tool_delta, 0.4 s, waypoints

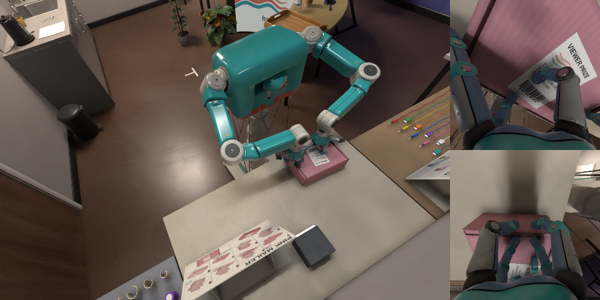R 229 947 556, 2 100 -1, 33 0 94, 29, tips 0 -21 123, 22 0 123, 0 21 123, -21 0 123. L 371 958 631, 2 100 -4, 31 -4 -95, 36, tips 0 23 111, 100 0 105, 0 -27 112, -97 0 107. Base. Camera 1035, -9 82 56, 99 11 0

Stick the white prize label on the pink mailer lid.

R502500508500502499501t500500500i500500500m500500500r493500504 L500504496499500500495t500500500i500500500m500505499r499500499 B500500500
